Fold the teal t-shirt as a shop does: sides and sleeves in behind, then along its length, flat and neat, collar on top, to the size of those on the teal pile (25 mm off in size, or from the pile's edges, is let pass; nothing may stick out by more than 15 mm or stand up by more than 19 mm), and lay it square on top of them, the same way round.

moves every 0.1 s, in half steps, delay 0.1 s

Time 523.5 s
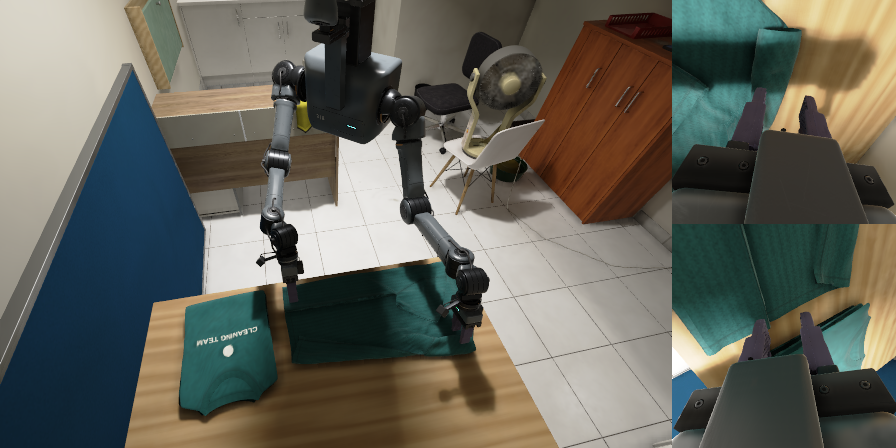C548 R465741383509587451516450415035e446690497 L597742350505596472518471406039e573707452

L517510482517500505500
L515510483515500503500
L511506485511500502500
L507502493506500501500
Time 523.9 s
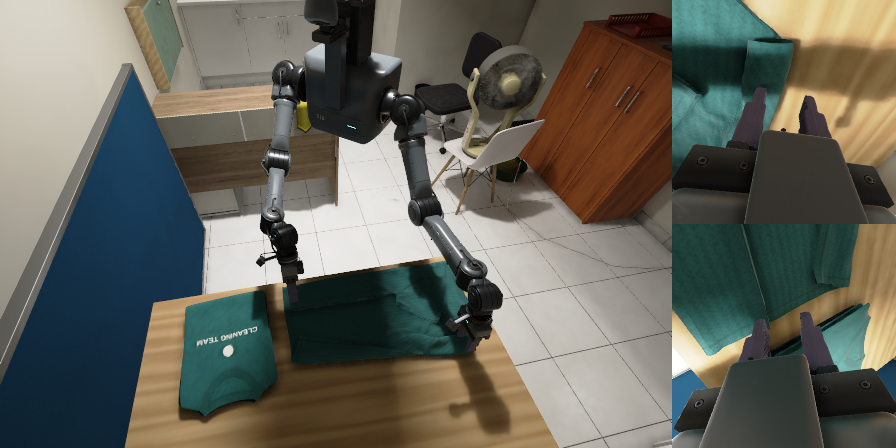C548 R465741383509587451516450415035e446690497 L600745346503599485518485403039e577697442

L502502498
hold
hold
hold
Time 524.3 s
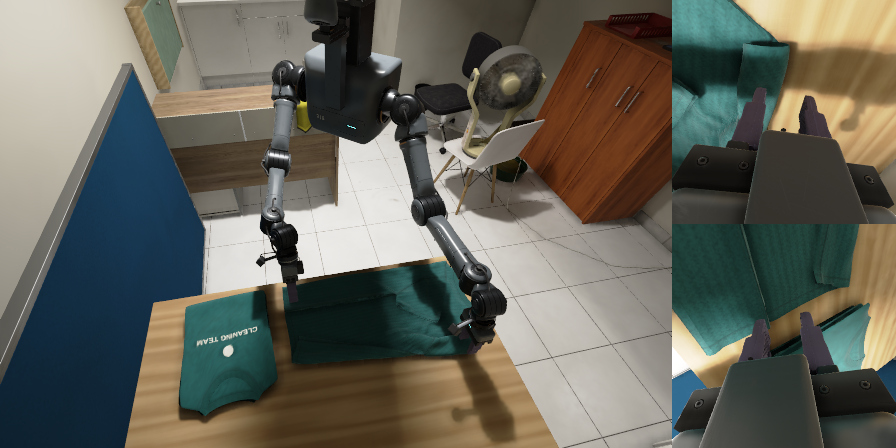C548 R465741383509587451516450415035e446690497 L601745344503599488518487402039e578694439

L502502500502500502500
L506506499
L511510496502500502500
L513514495504500501500
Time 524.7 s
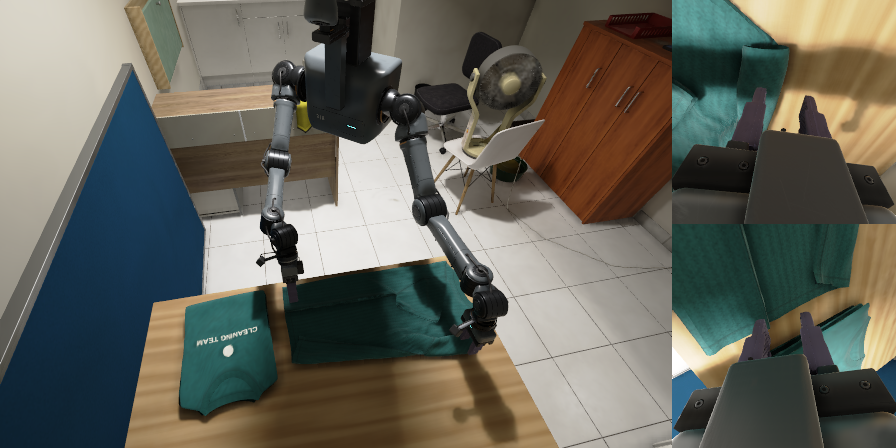C548 R465741383509587451516450415035e446690497 L602746344502599489518489402039e579693438

L513518495506500501500
L512520498506500501497
L510520498504500501500
L506520499504500499500
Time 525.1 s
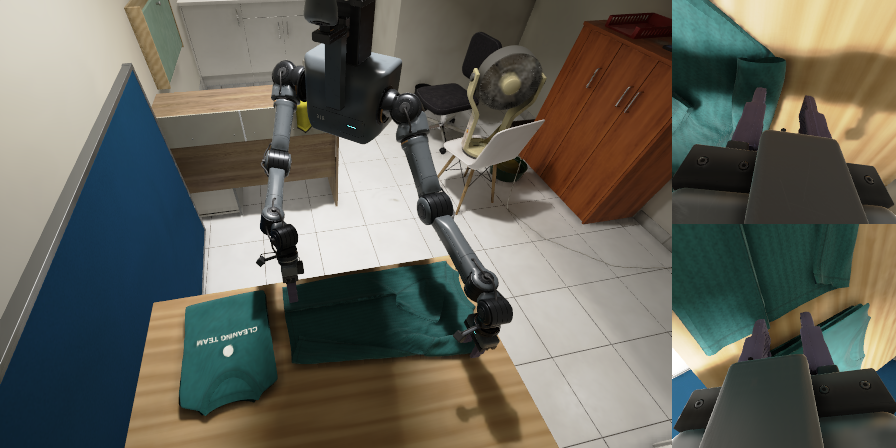C548 R465741383509587451516450415035e446690497 L605750343501600493518493402039e581687435

L502522500
L502522500
L500524500
L500524500
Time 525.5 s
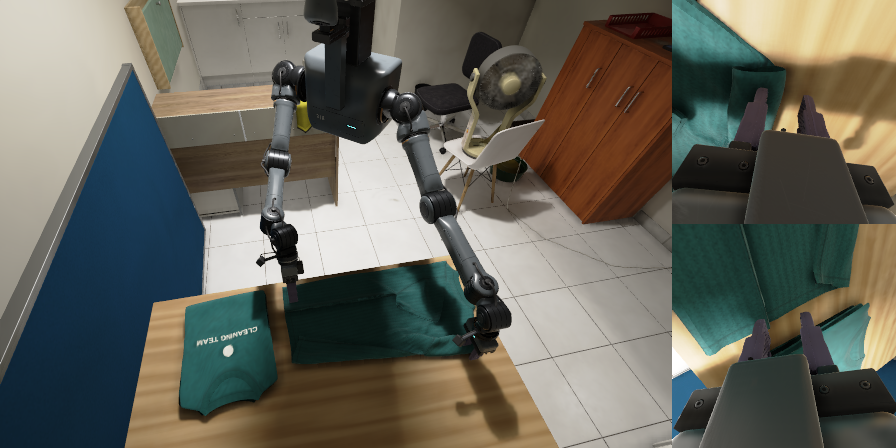C548 R465741383509587451516450415035e446690497 L606755343501600495518495402036e582683432

L500522498
L500520500
L500514500
L500512502500500500496
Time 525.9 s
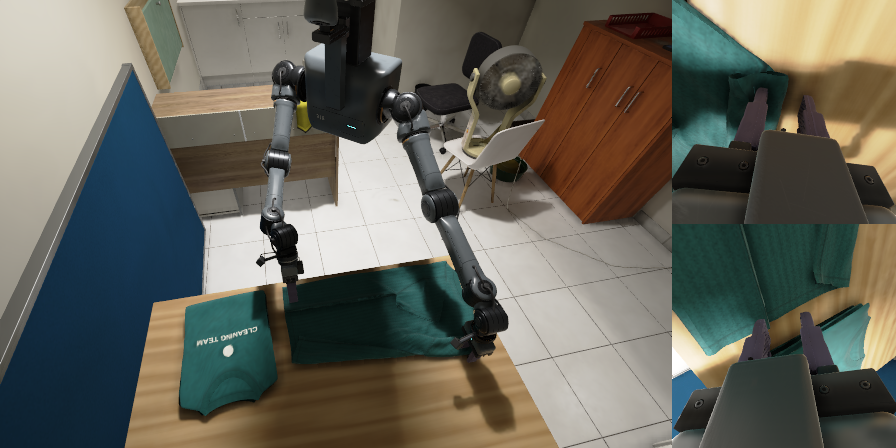C548 R465741383509587451516450415035e446690497 L606760343501600495518495402036e582680430

L500506502
L499504504500500500495
hold
L499504506500500500495
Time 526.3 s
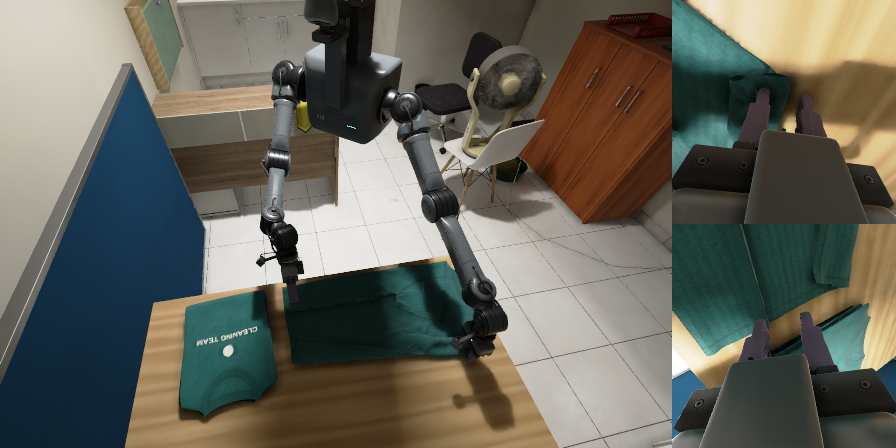C548 R465741383509587451516450415035e446690497 L606761344501600495518495402031e582679430

L499504504
L497504505500500500495
L497504507
L499504506500500500494
